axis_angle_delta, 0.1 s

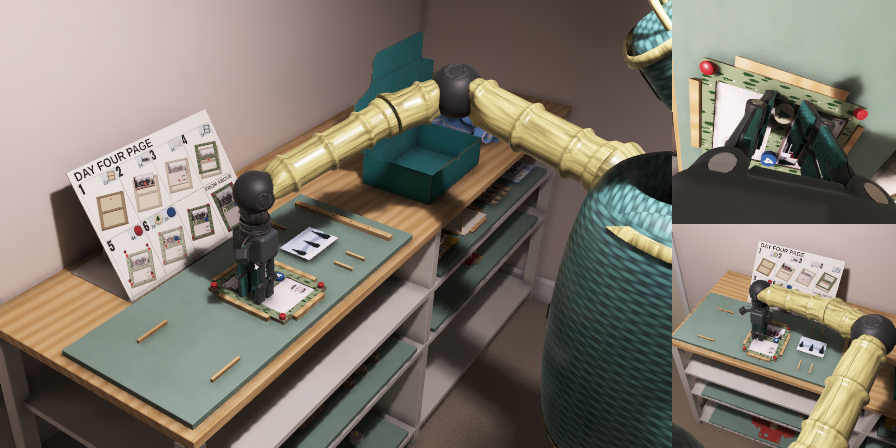R 804 51 43, 1 1 -100, 100 -1 1, 32. Camera -68 1143 1044, 45 -73 -52, -84 -54 3

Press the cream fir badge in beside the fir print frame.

position: 0.0 0.0 1.0
